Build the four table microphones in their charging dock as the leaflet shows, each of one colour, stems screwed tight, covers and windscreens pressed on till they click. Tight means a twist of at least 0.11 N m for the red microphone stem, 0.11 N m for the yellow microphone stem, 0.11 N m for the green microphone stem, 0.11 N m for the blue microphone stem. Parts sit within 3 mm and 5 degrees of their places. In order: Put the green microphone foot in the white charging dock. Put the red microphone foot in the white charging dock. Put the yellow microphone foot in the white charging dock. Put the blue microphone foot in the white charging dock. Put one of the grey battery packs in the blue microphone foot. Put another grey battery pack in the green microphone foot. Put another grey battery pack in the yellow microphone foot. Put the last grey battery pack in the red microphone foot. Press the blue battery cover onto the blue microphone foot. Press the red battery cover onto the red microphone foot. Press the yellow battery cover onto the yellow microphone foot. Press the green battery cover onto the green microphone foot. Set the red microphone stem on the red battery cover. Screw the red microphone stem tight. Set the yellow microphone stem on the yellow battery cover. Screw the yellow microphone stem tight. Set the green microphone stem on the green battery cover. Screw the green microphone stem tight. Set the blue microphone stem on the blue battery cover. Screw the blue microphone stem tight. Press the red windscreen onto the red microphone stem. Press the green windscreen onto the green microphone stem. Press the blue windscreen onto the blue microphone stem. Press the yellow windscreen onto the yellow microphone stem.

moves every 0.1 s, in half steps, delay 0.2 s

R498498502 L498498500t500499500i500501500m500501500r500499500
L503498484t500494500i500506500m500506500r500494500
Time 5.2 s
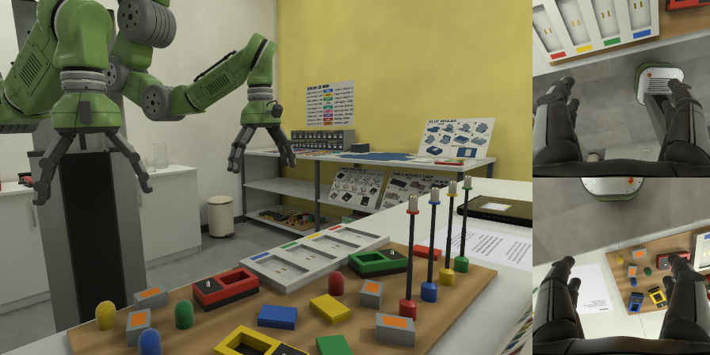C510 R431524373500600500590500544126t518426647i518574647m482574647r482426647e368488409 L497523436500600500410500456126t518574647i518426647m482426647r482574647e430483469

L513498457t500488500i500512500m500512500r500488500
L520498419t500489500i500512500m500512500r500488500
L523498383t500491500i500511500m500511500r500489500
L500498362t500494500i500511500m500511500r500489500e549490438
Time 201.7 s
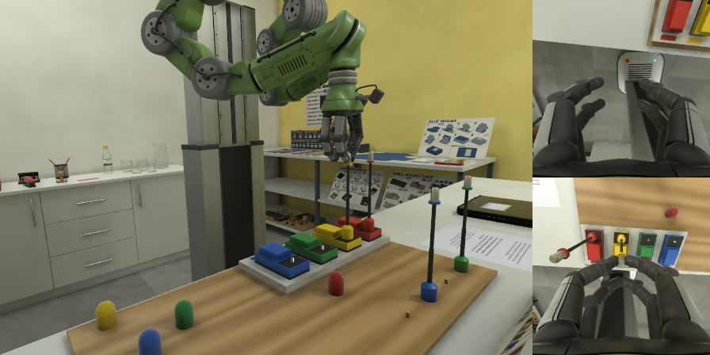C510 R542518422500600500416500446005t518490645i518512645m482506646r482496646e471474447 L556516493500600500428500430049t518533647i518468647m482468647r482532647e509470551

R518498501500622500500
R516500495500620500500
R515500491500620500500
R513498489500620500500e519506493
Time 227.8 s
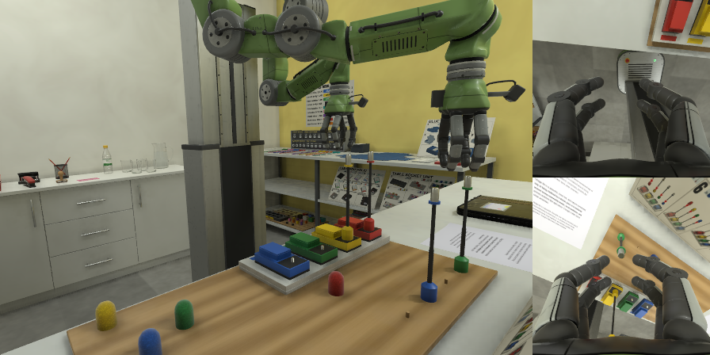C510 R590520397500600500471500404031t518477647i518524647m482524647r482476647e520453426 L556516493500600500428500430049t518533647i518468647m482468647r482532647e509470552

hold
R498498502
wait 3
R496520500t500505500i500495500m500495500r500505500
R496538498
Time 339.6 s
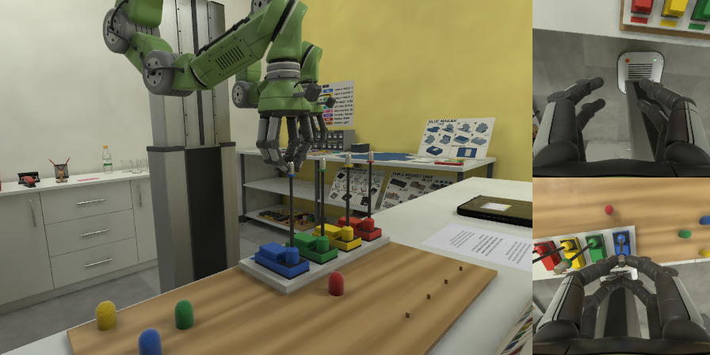C510 R509519394500600500407500462005t518490646i518512646m482505645r482495645e446471436 L531516483500600500428500431049t518533647i518468647m482468647r482532647e484472542

R518498499500620500500
R516500495500620500500
R515500491500618500500
R511500489500618500500
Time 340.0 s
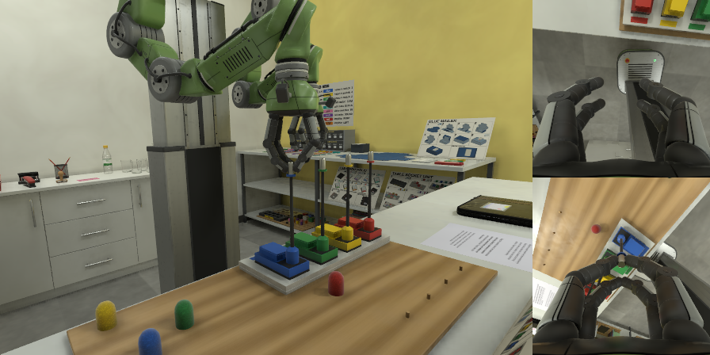C510 R513519394500600500416500554005t518490646i518512646m482505645r482495645e450475434 L531516483500600500428500431049t518533647i518468647m482468647r482532647e484472542

R509500485500620500500
R505498484500620500500
R503498484500620500500e511508491
R499500482500620500500e507502492
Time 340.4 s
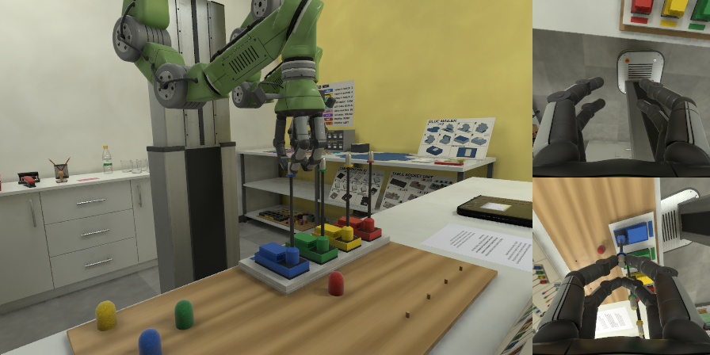C510 R515519391500600500485499599005t518490646i518512646m482505645r482495645e453478431 L531516483500600500428500431049t518533647i518468647m482468647r482532647e484472542

R495500482500620500500e502500494
R489500485500620500500e498500496
R487500487500618500500e494500500
R485500489500618500500e494502502
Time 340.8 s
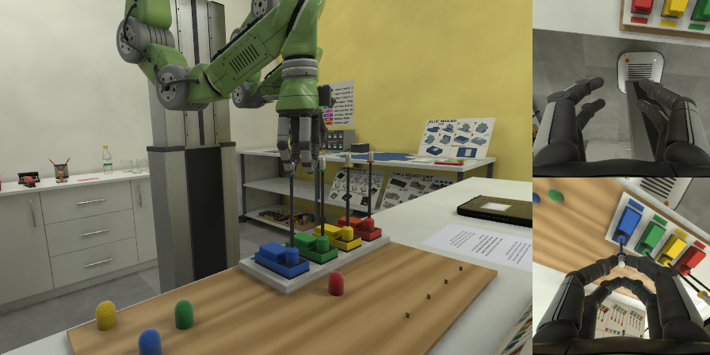C510 R514519388500600501556500583005t518490646i518512646m482505645r482495645e454479430 L531516483500600500428500431049t518533647i518468647m482468647r482532647e484472542

R483500493500620500500e492502503
R482498497500620500500e490502505
R482498501498620500500e487502507
R482500503500620500500i501470483e485502509
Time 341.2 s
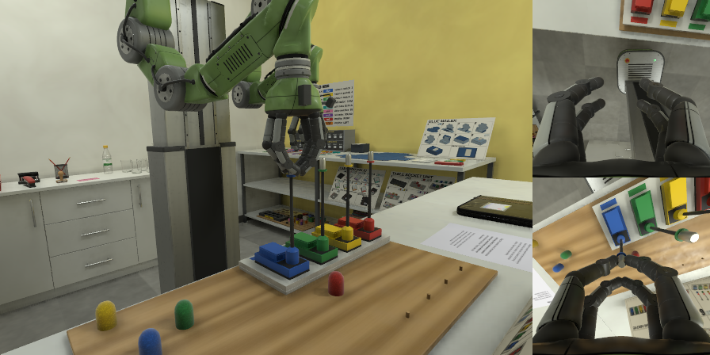C510 R511519386500600501599500512005t518490646i518512646m482505645r482495645e452479431 L531516483500600500428500431049t518533647i518468647m482468647r482532647e484472542

R481500507500620500500e485502509
R483500511500620500500e485502511
R487500515500620500500e487506511
R491500515500620500500
